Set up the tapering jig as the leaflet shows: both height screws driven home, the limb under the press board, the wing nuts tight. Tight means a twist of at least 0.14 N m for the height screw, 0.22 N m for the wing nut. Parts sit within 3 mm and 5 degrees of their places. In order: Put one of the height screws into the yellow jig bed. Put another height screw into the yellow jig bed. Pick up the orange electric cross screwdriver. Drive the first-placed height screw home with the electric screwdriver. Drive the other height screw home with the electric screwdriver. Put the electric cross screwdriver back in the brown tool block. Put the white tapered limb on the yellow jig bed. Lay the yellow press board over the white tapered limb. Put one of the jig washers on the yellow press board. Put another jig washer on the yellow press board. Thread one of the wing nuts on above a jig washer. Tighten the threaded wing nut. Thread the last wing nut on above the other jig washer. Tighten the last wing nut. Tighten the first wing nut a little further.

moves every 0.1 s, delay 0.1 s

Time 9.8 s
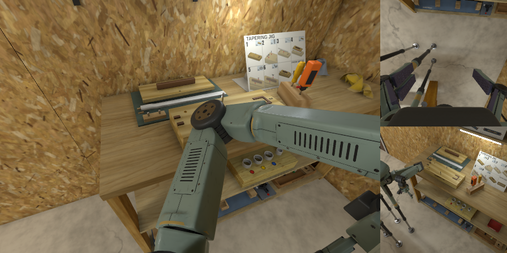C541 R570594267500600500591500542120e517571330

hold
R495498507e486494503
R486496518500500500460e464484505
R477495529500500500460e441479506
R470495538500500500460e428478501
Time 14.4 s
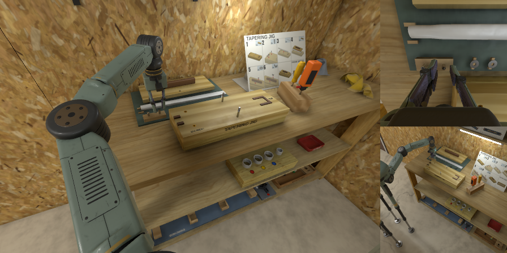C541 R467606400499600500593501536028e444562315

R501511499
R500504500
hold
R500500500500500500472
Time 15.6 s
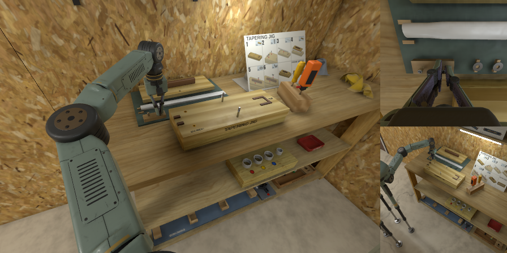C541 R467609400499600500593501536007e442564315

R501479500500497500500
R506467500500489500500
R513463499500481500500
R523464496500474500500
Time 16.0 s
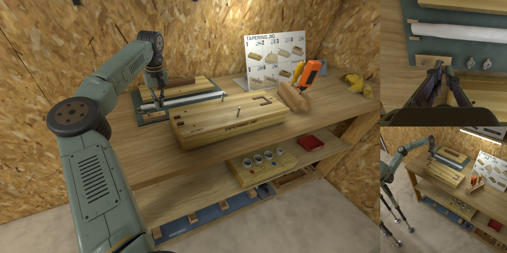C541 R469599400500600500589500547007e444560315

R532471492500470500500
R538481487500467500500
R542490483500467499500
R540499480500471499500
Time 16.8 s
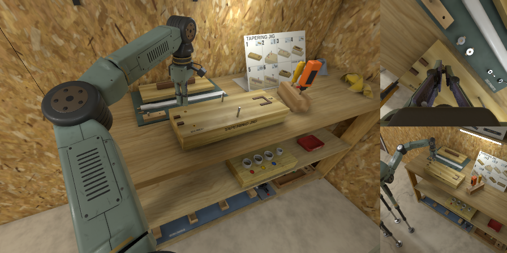C541 R496590388500600500536500593007e448551314

R502502497500499500500
hold
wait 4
R500501500
R500503501
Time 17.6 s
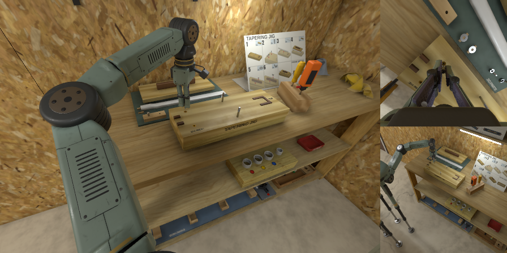C541 R497591387500600500535500594007e448551314

R500505501
R500505500
R500505500
R500505500
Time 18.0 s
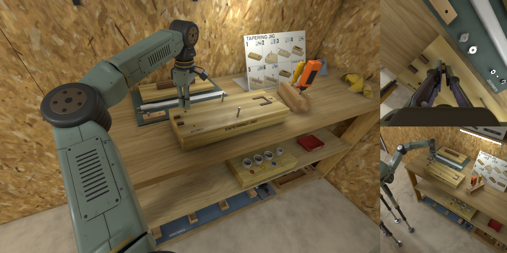C541 R497593387500600500535500594007e447552314

R500505500
R500505500
R500505500
R500505500
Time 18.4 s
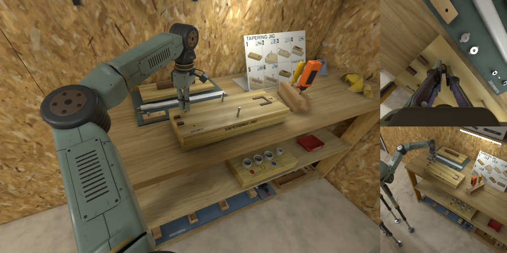C541 R497595387500600500535500594007e447553314

R500504500
hold
hold
R500500500500523500500
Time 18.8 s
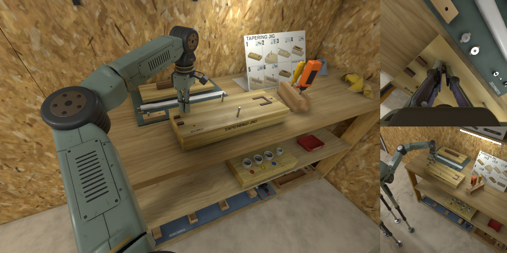C541 R497596387500600500535500594007e446554314

R500500500500547500500
R500500499500557500500
R500500499500556500500
R499500499500558500500
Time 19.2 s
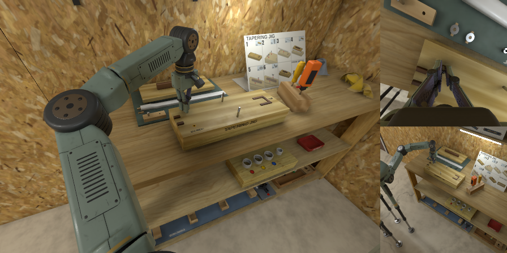C541 R497596387500600500578500563007e446556315

R499501500500557500500
R499501500500558500500
R499501500500552500500
R499501500500534500500
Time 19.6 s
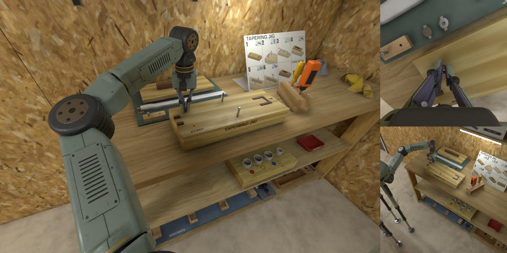C541 R497596387500600500599500484007e446559316

R499501500500513500500
hold
hold
R499501500500499500521
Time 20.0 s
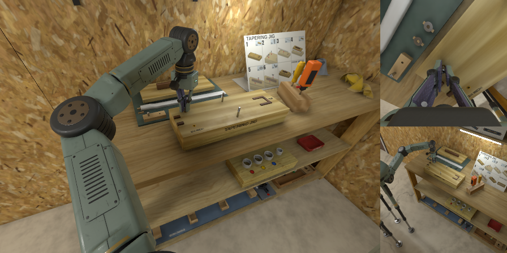C541 R497596387500600500589500454007e446560316

hold
hold
hold
hold
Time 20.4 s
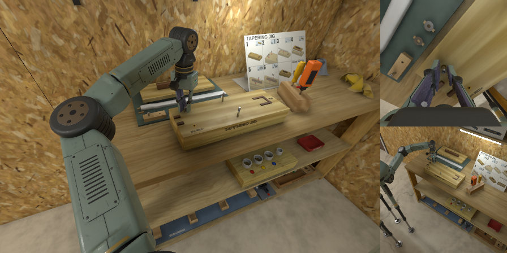C541 R497597387500600500589500455021e446560316

hold
hold
hold
R500489500500499500500
R497480501500497500500
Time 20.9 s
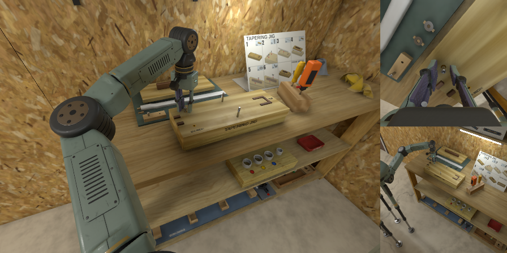C541 R497596387500600500589500455029e446560316

R485477503500491500500
R470484506500483500500
R459496509500475500500
R454508510500470500500
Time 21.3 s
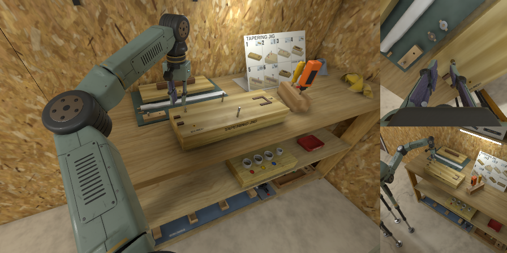C541 R488588389500600500596500472029e446556315

R451515511500467500500
R451518511500467500500
R453519510500471501500
R458518509500477501500
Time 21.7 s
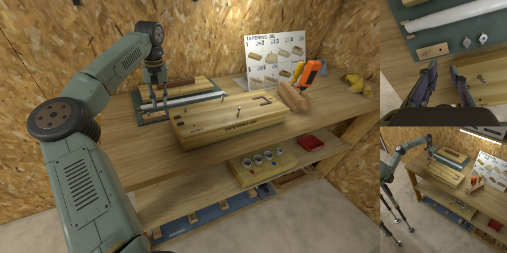C541 R468595393501600500598499518029e440558311

R469514507500486500500
R478510505500493500500
R489505502
hold
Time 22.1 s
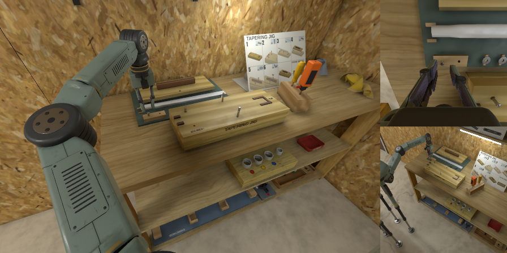C541 R456600396501600500593500536029e437561310

hold
hold
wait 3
R500509500
R500518500
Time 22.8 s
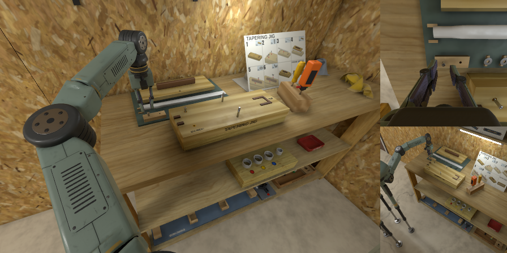C541 R456600396500600500593500536029e437561310

R500523500
R500519500
R500511500
hold
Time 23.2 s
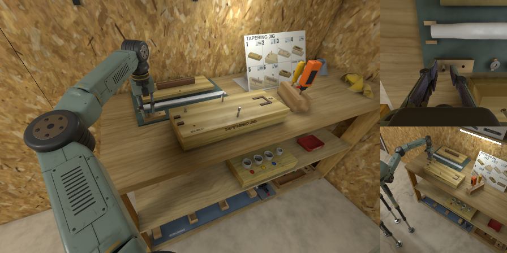C541 R456608396500600500593500536029e435565310

hold
R500500500500500500472
hold
hold
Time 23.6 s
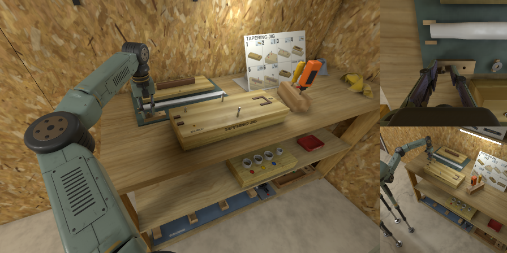C541 R456609396500600500593500536027e435565309

hold
hold
hold
hold
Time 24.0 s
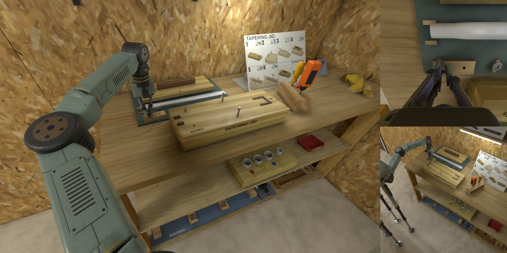C541 R456609396500600500593500536008e435565309

hold
hold
hold
R502489497500499500500
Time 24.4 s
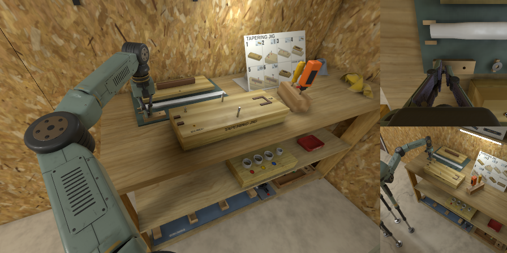C541 R456609396500600500593500536008e435565309

R505478493500497500500
R515472482500494501500
R526474472500490500500
R534478467500486500500
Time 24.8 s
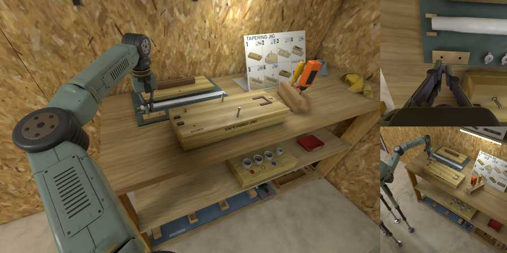C541 R460600391499600500591500542007e434561307

R539480466499483499500
R543483468499481499500
R545486470499481499500
R548488473499482499500
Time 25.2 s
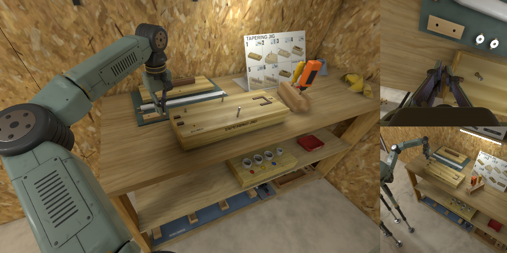C541 R477592377499600501578500563007e431555302

R548490476499483499500
R549494480500485500500
R546498484500488500500
R537503489499493499500
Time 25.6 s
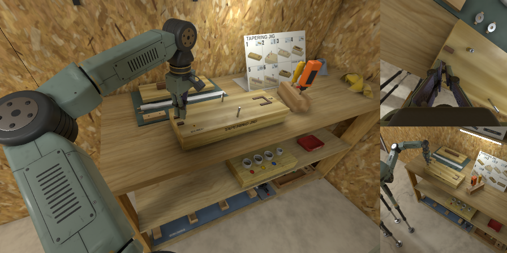C541 R497589367499600501561500579007e435550303

R525506494
R512505497
hold
R500500500
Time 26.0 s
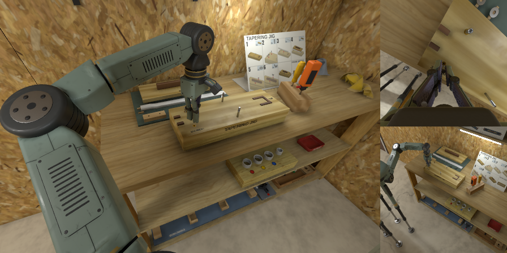C541 R506591365500600500558500582007e439549307

hold
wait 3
R500501500
R500503500
R500505500
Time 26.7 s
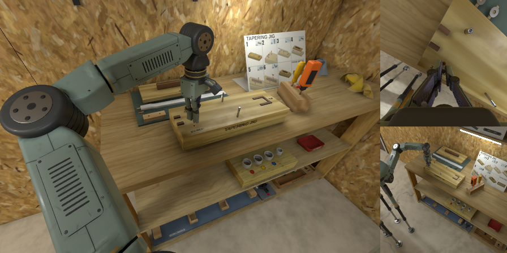C541 R506591365500600500558500582007e439549307

R500506501
R501506501
R501505500
R500505500
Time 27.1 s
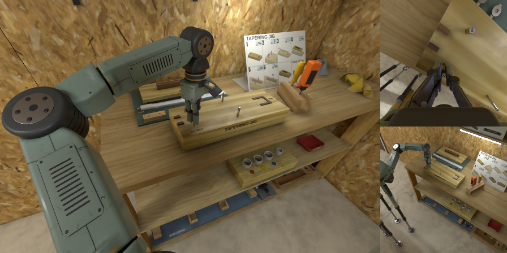C541 R506593365500600500558500582007e439550307

R500505500
R500505500
R500505500
R500504500
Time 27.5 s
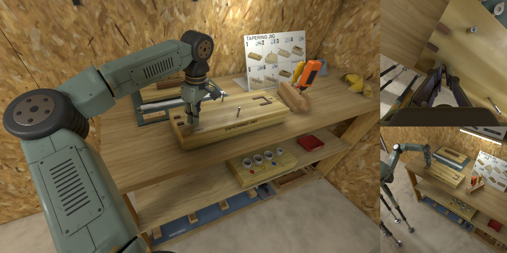C541 R506596365500600500558500582007e438551307

hold
R500501500
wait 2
R500501500500523500500
R500501500500546500500
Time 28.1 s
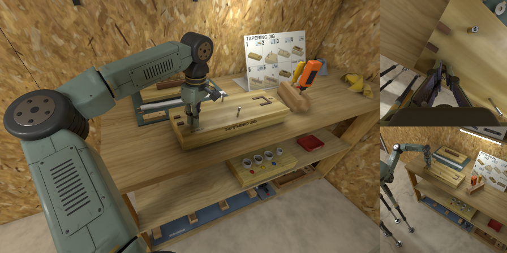C541 R506596365500600500560500580007e438551307

R500501500500556500500
R500501500500558500500e499511504
R499501500500557500500e499499499
R499501500500558500500
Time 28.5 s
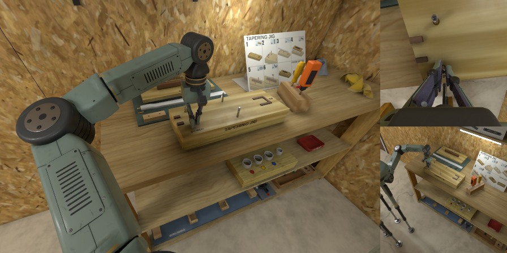C541 R506596365500600500599500512007e438557309

R499501500500558500500
R499501500500554500500
R499501501500533500500
R499501501500512500500
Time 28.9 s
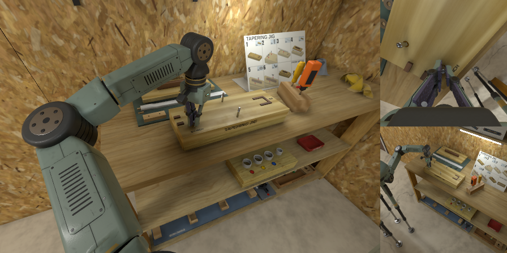C541 R506596364500600500578500438007e438559310

hold
hold
R500500500500500500500
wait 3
R500500500500500500521
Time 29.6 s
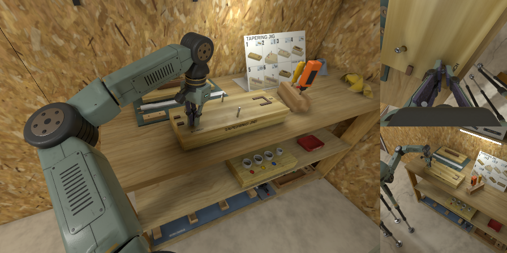C541 R506596364500600500575500434007e438560310

hold
hold
hold
hold
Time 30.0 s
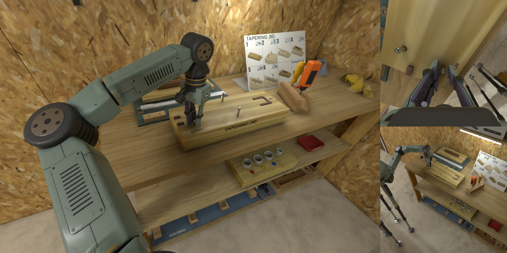C541 R506596364500600500575500434024e438560310

hold
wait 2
R500489500500499500500
R504478500500497500500
R519473496501495500500
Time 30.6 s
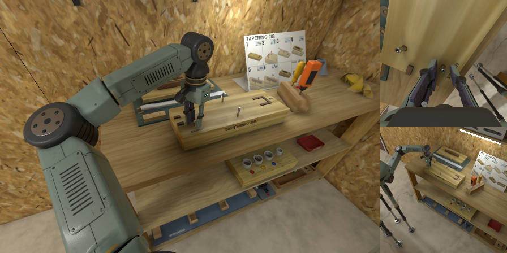C541 R506595364500600500576500434029e438559310

R536474491500493500538
R546480489500490500500
R552484487500488500500
R553488486500486500500
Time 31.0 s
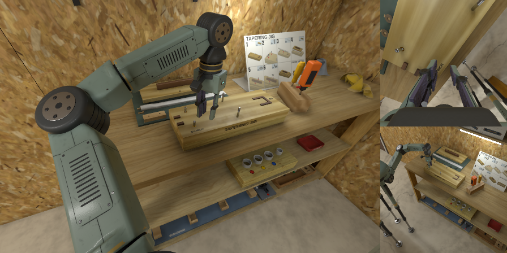C541 R519584361500600500582500443032e447552314

R554489486500485500500
R555490487500485500500
R555491487500484499500
R554492486500484499500
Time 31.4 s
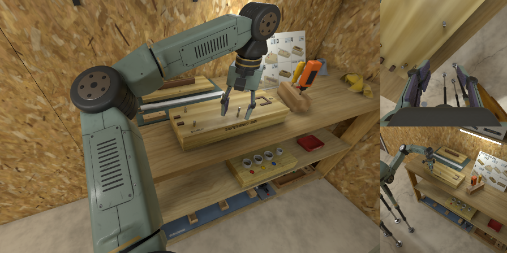C541 R544579355499600500593501464067e468543320

R555491486500484499500
R554492487500485500500
R554492487501485500500
R555492487501486499500e550500503
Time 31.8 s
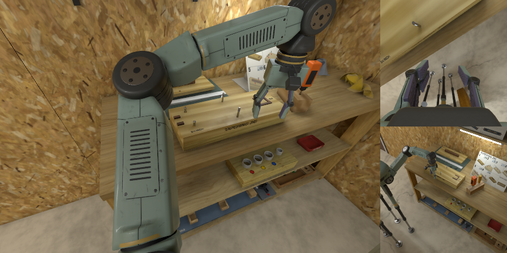C541 R565576350499600500599501484067e483539322

R554492486501488499500e550504502
R552494487500490499500e550501497
R548493488500492499500
R538494491
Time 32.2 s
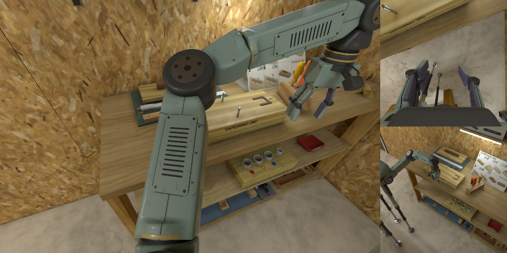C541 R588573344499600500600501503067e505539322

R525496494501499500500
R513498497
hold
hold
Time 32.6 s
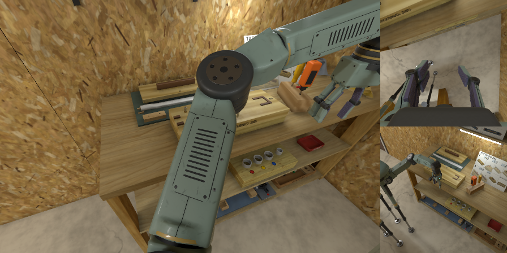C541 R600571341499600500600501507067e518539319

R499500501500500499500
hold
hold
B502497499
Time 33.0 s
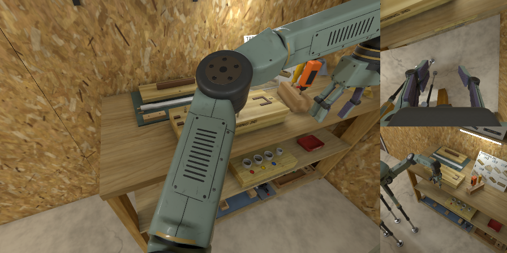C541 R600571341500600500600500507067e517539319

B506491498
B511484497
B515477496
B518471495
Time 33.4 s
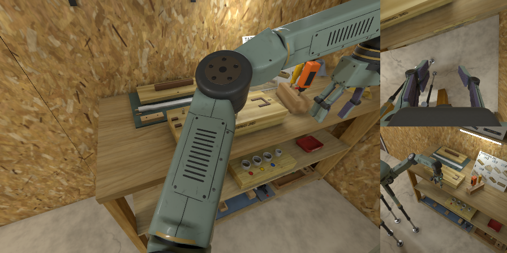C541 R600571341500600500600500507067e517539319

B521467494
B524464494
B526460493
B527458492
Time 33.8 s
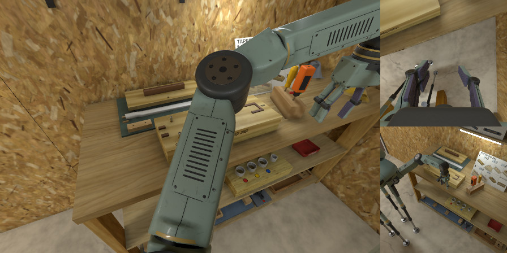C541 R600571341500600500600500507067e517539319

B527457492
B527459493
B526461493
B525463493
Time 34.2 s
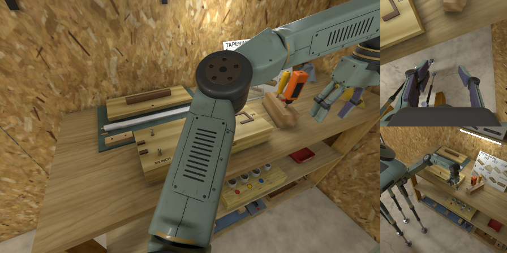C541 R600571341500600500600500507067e517539319

B522466494
B519470495
B515476495
B511483496
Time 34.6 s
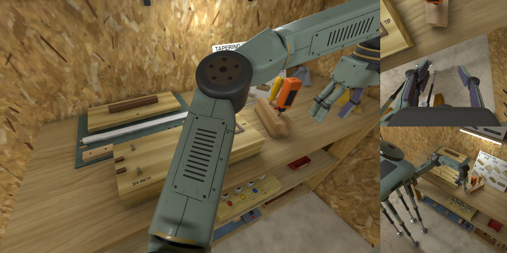C541 R600571341500600500600500507067e517539319

B507489498
hold
hold
hold
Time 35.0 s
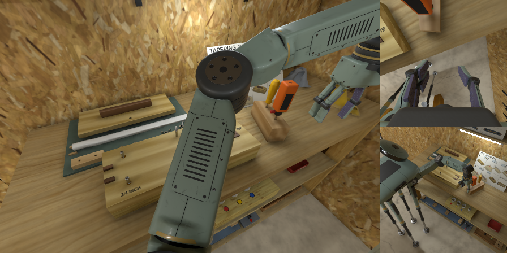C541 R600571341500600500600500507067e517539319

R492496511505500500500
R484494523510500501500
R477495531514501501500
R476497533515501501500e475496503
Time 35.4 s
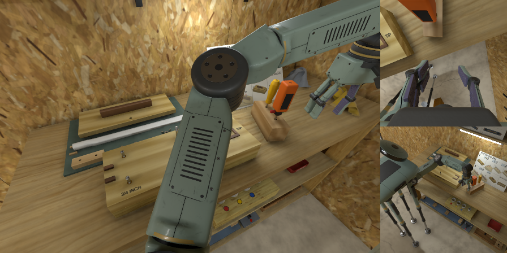C541 R597569346499600507600500507067e514537319

R480499528512500500500e480504506
R485500522508500500500e484505505
R492500512e493502503
hold
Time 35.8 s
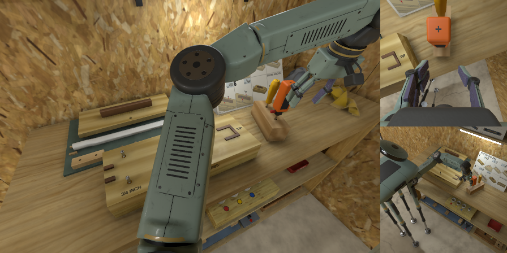C541 R588569357499597524600499506067e506537321

hold
hold
hold
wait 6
R499507511
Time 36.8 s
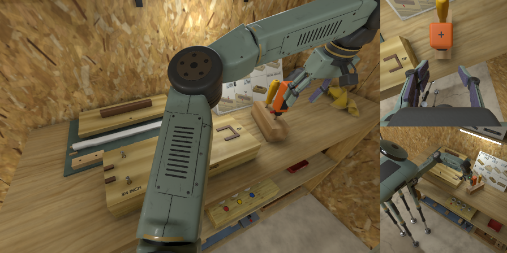C541 R587569358499597525600500506067e505537321

R498513521
R497519528
R496520529
R497520525
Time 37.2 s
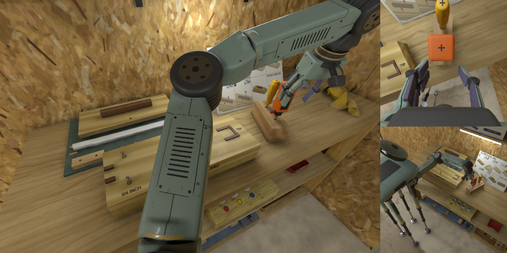C541 R587574366499597524600500506067e506541323

R498519521
R499518517
R499515512
R499508507
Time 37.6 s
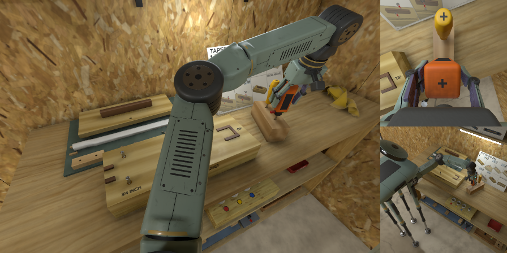C541 R586582375499597524600500506067e507546325

hold
R500500500
R500500500501500500460
R500500500501499500460
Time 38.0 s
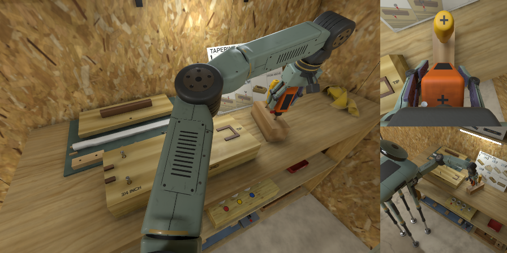C541 R586584377499597524600500506067e507547325

R500500500500499500460
R500500500500500500460
R500500500500501500460
R500500500500500500460
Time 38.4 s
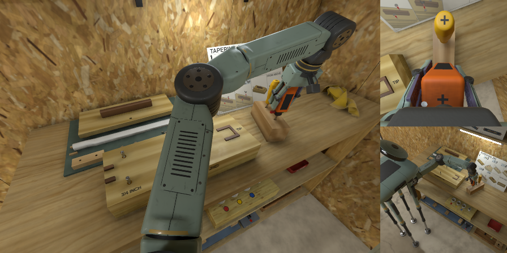C541 R586584377499597525600500506046e506547325

R500500500500500500490
R500500500500500500490
R500500500500500500490
hold
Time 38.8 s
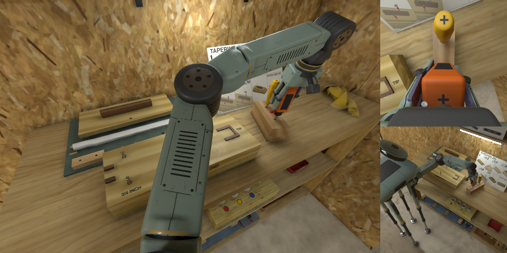C541 R586584377499597525600500506042e506547325

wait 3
R500486500
R500472500
R500459499
R497457497
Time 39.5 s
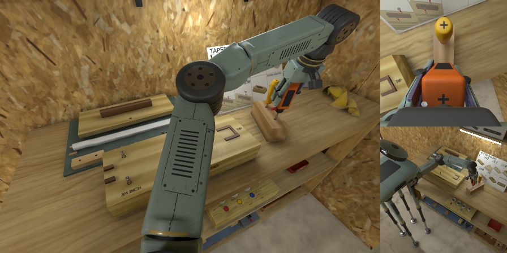C541 R585577377499597525600500506042e509543323

R480468492
R462481487
R450491484
R447495483
